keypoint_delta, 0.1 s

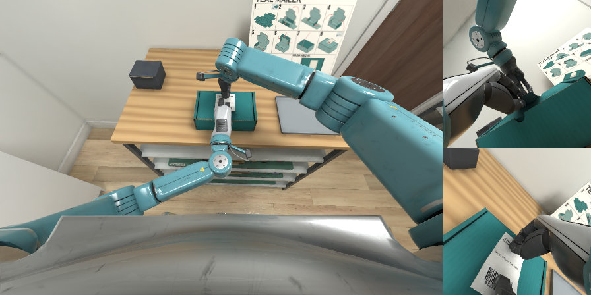R 11 444 468, -1 100 -9, 3 9 100, 0, tips 12 45 122, 21 47 124, 3 48 124. L 16 435 390, 7 51 86, 10 85 -52, 2, tips 15 -39 124, 21 -55 125, 4 -57 125. Base. Head 0 62. Camera 527, 0 88 47, 100 0 0

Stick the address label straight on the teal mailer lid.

R501511498501498497501499497t507527487i499483491m502492496 L500500501501514492498487508t501510500i500492500m500494500 B500500500
